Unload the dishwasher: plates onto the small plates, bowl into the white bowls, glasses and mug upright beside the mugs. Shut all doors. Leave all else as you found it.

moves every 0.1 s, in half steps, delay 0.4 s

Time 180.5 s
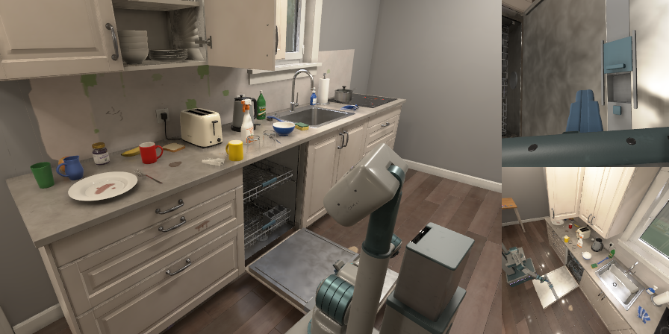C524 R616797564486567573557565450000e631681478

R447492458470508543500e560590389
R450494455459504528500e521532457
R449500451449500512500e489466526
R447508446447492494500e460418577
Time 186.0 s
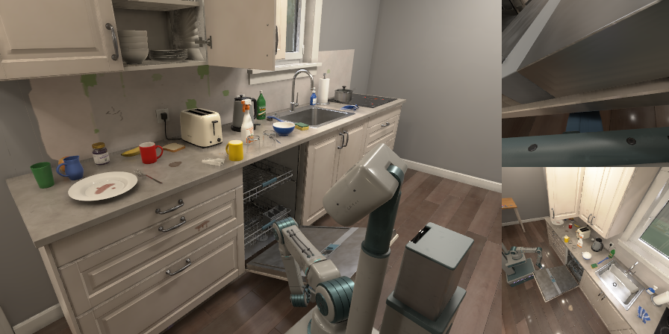C524 R573794533537551577585514450000e534678499

R458362547514488509500
R451368551512488508500
R445372555512488508500
R439374559512488508500
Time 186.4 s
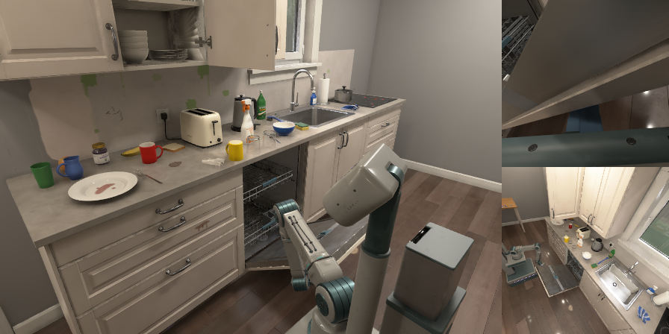C524 R568768539529546584588521458000e534654496

R436376562514488509500
R430380567514486509500
R426384572514486509500
R423382575516486508500
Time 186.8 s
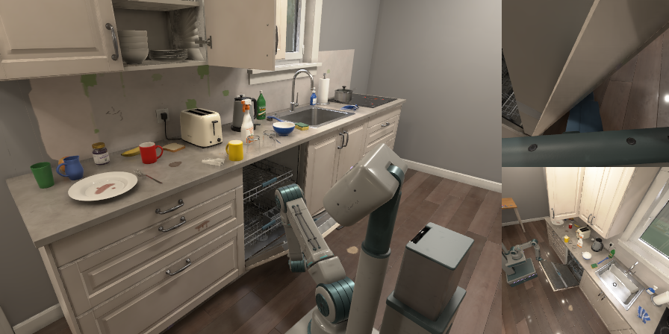C524 R558741550519540590590528468000e535628485

R420388578516484508500
R417396581516484508500
R413400584516484508500
R408408587516484508500
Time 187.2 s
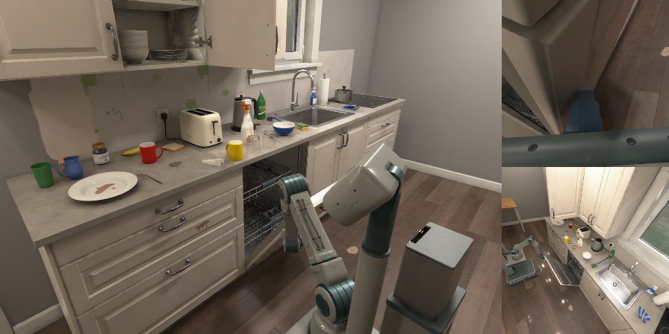C524 R547724561510537592591534476000e536618478

R406412588516484510500
R403422589514484509500
R403428591514484509500
R405438590512484508500
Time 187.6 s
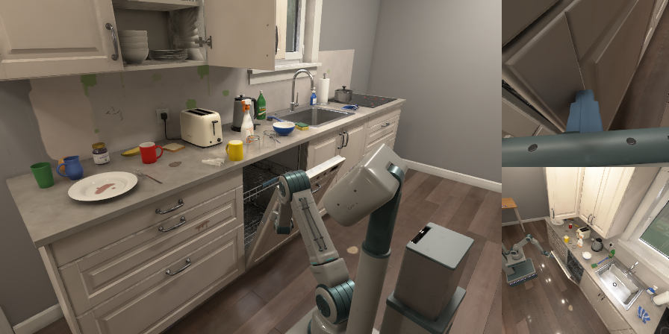C524 R531706577500532595591539487000e537613473

R411444585510484508500
R428458568506488506500
R445470549505492504500
R464486530503494503500
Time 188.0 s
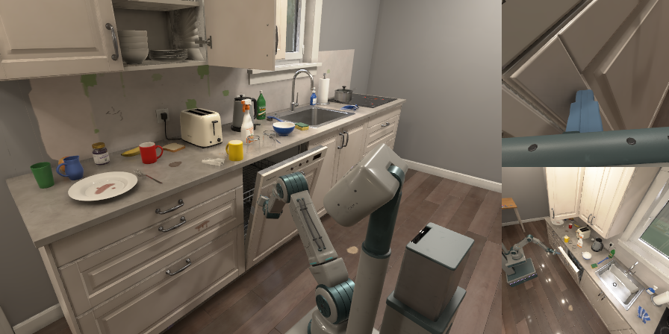C524 R514693594489525596589545499000e534617476

R476492521
R480492516
R478490520504496501500
R478488520503496503500
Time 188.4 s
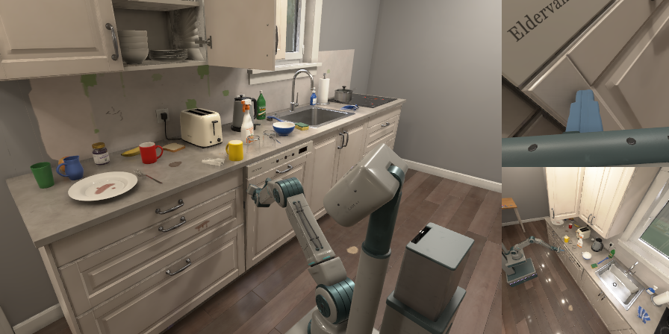C524 R498684609480519596587548508000e532626482

R492500512
hold
hold
R519500481
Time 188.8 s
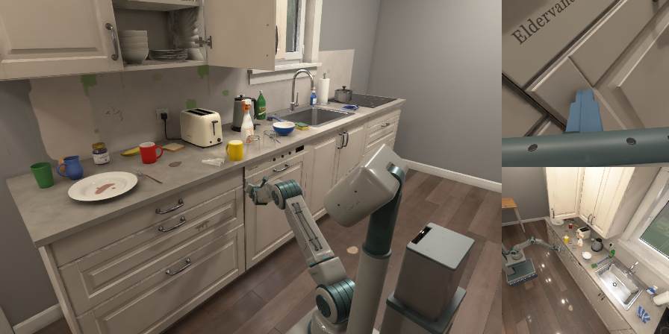C524 R495682612478518596587549511000e531628483

R541500455502500501500
R562496420507510498500
R559494398514518496500
R534488378518524489500
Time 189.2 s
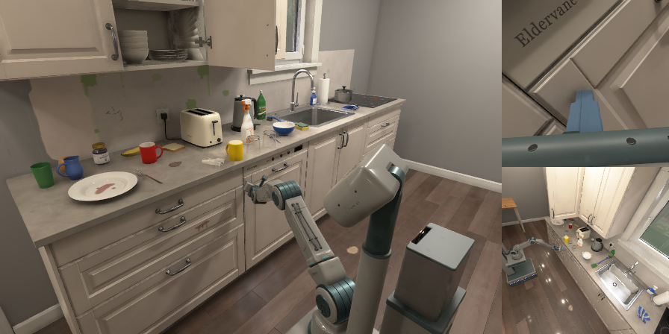C524 R494682613477518596586549511000e532628483

R509486370523524483535
R475480366529516478500
R454478372533502478500
R437470376538486482500
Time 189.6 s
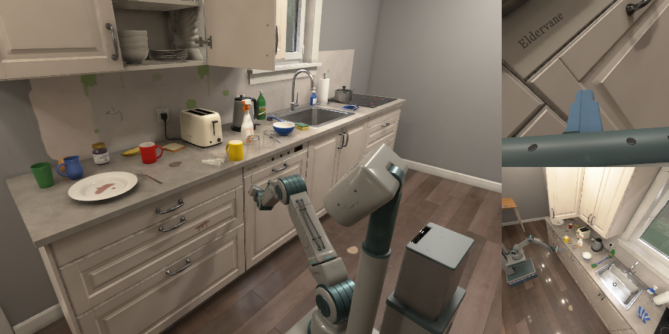C524 R504682599483513598587548509000e534618476

R428464378541474487500
R424456376540464495500
R424452376536458500500
R428446378533454503500
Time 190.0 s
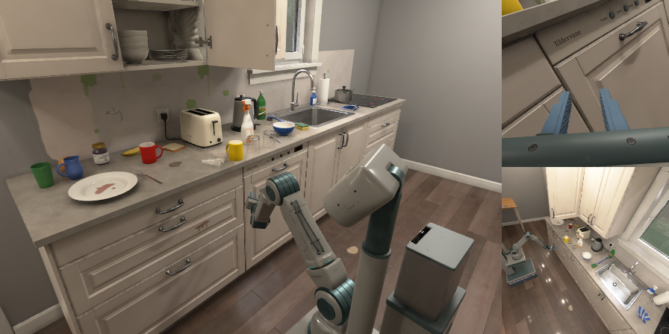C524 R499677570491492599594533511035e522611461

R433440377532452507500
R437436376529452508500
R440434375525454507500
R446430375521456505500
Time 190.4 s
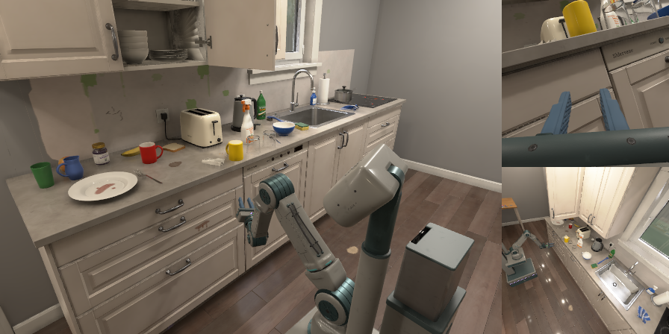C524 R484668544467468589588523542035e519608455

R450428375518458504500
R454430376515462501500
R458430377511466498500
R462428379510470497500
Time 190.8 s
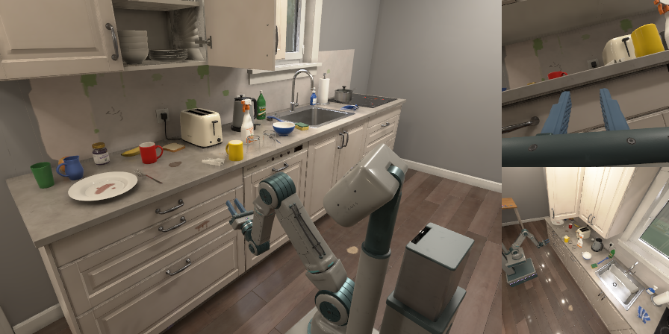C524 R473657522446452569571518568035e519605449

R464428379508474496500
R466430380506478496500
R467430381504480495500
R471428382503484492500
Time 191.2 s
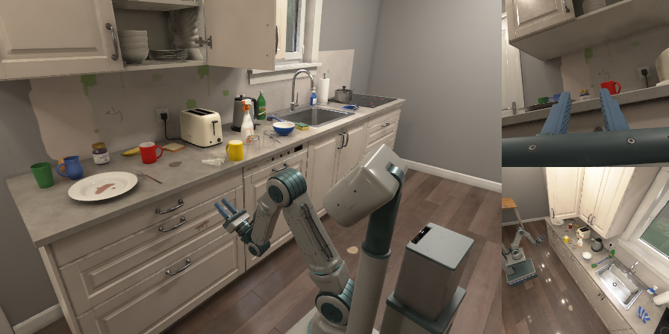C524 R462641494429445545548509587035e530593433

R472428385503486491500
R474430385503488491500
R476432386501488490500
R478432386500486487500
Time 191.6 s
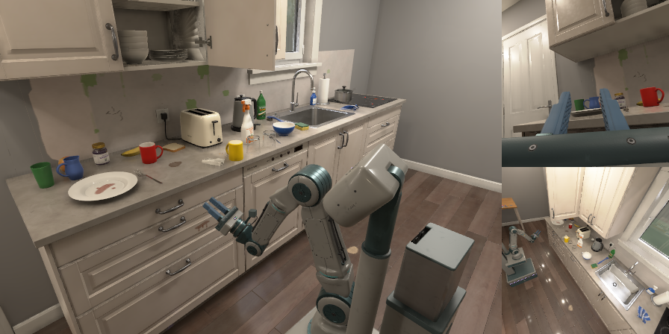C524 R456628472423446533536505593035e541587422

R482434392499484485500
R487444411498484487500
R492458432500484489500
R494478462500490494500
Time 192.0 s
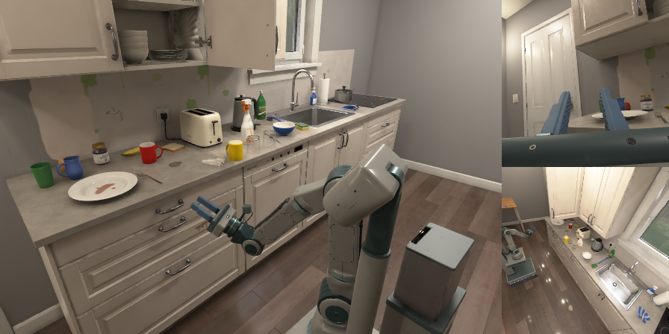C524 R451611445416451524526501596035e567583409

hold
R498500499500498500500
hold
hold
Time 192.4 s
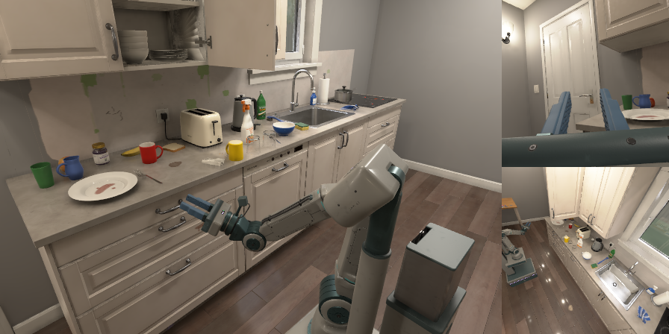C524 R449601429410459515517500599035e577584405

hold
R502496501
R500490500e499488502
R500482500e499478502
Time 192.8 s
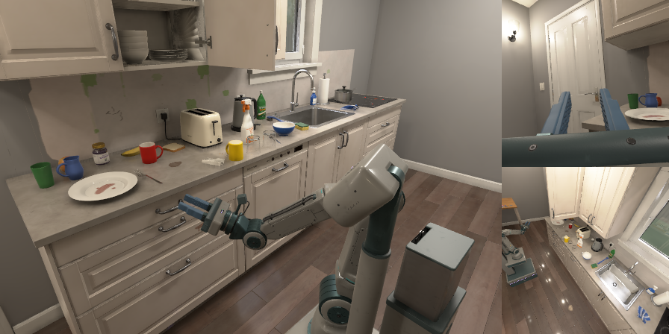C524 R448600427410459513515500599035e579584405

R500474500e497470501
R502468501e500466500
R500460500e500460500
R500454500e503458499
R500446500e505458498
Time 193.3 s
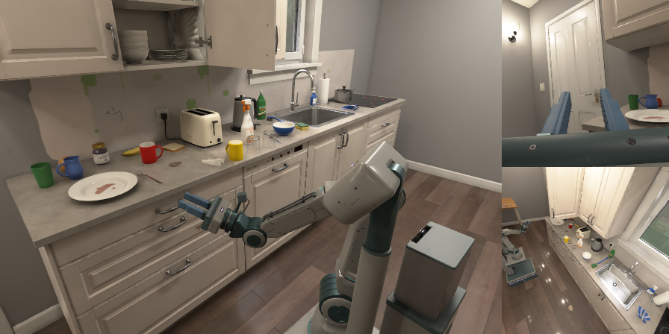C524 R448597427410459513515500599035e579580405

R502448501e504458499
R500454500e502458501
R500458500e500458500
R500458500e500456500
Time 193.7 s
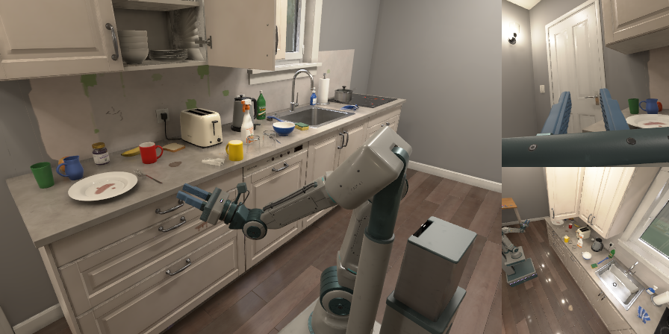C524 R448589427410459513515500599035e579572405

R500458500e500456500
R499460502e497456501
R500458500e500456500
R500456500e500456500
